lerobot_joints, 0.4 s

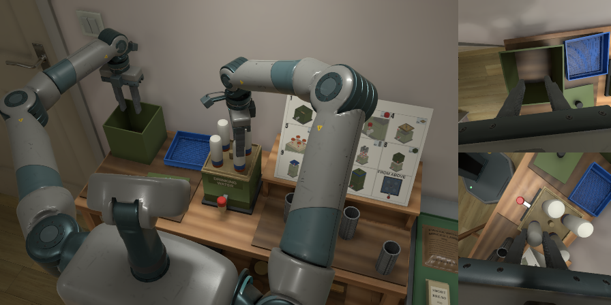R joints 127 5 -124 90 -48 65 126, 585 32 253, 0 1 -100, 88 48 0, 35. L joints 99 51 -94 70 -86 94 -157, 696 467 198, 0 0 -100, 6 -100 0, 46. Torso joints 747. Base. Camera -257 -295 1175, 64 27 -72, 35 -94 -4
{"right_j1.pos": 127.3, "right_j2.pos": 4.6, "right_j3.pos": -124.4, "right_j4.pos": 90.1, "right_j5.pos": -48.3, "right_j6.pos": 65.2, "right_j7.pos": 125.9, "right_grip.pos": 28, "left_j1.pos": 98.8, "left_j2.pos": 50.6, "left_j3.pos": -94.0, "left_j4.pos": 70.5, "left_j5.pos": -85.6, "left_j6.pos": 94.2, "left_j7.pos": -156.6, "left_grip.pos": 36, "t1.pos": 747.1, "forward.pos": 0.0, "left.pos": 0.0, "turn_left.pos": 0.0}

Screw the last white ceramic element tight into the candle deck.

{"right_j1.pos": 132.8, "right_j2.pos": 0.0, "right_j3.pos": -133.6, "right_j4.pos": 90.4, "right_j5.pos": -38.1, "right_j6.pos": 58.6, "right_j7.pos": 166.0, "right_grip.pos": 22, "left_j1.pos": 98.8, "left_j2.pos": 50.5, "left_j3.pos": -94.0, "left_j4.pos": 70.3, "left_j5.pos": -85.6, "left_j6.pos": 94.2, "left_j7.pos": -156.7, "left_grip.pos": 36, "t1.pos": 746.9, "forward.pos": 0.0, "left.pos": 0.1, "turn_left.pos": 0.0}
